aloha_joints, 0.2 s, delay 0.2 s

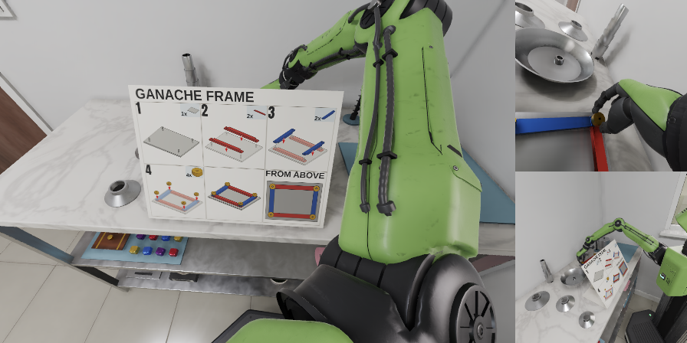R joints -48 133 70 28 125, 595 -475 43, 0 0 -100, 98 18 0, 2, tips 1 35 124, 29 59 125, 7 45 69, -10 42 62. Torso joints 555. Base. Head -38 48. Camera 112 -49 448, 53 -41 -74, -62 -79 0
[-0.831, 2.317, 1.227, 0.497, 2.175, 0.02, 0.001, 0.035, 0.124, 0.029, 0.059, 0.125, 0.007, 0.045, 0.069, -0.010, 0.042, 0.062, 0.555, 0.000, 0.000, 0.000, -0.663, 0.839]

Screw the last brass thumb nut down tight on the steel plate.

[-0.831, 2.317, 1.226, 0.498, 2.174, 0.00, 0.014, 0.042, 0.123, 0.022, 0.052, 0.122, 0.007, 0.045, 0.068, -0.010, 0.042, 0.062, 0.555, 0.000, 0.000, 0.000, -0.662, 0.839]
